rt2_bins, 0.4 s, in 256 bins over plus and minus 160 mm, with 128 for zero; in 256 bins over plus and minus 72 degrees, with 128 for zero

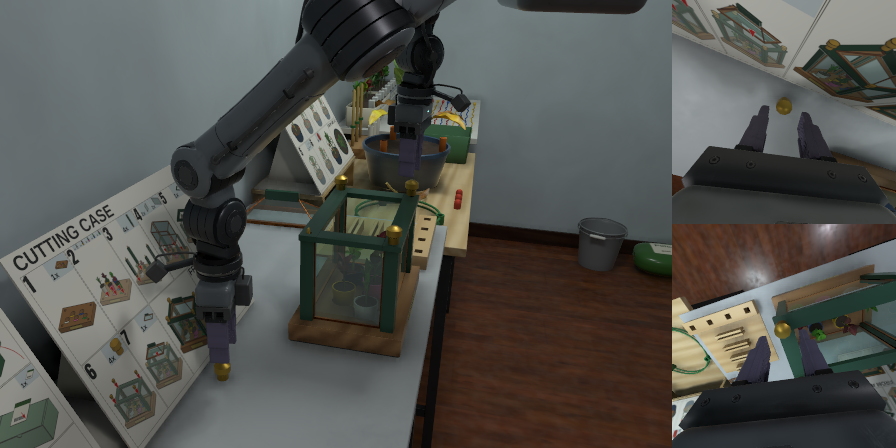R 222 -36 249, 1 0 -100, 24 97 1, 42. L 490 316 54, -1 0 -100, 8 -100 0, 42. Base. Camera 244 1056 571, 10 -92 -38, -99 -12 3

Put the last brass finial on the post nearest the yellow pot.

0 124 128 128 128 128 148 142 128 128 128 128 128 128 142 128 128 128
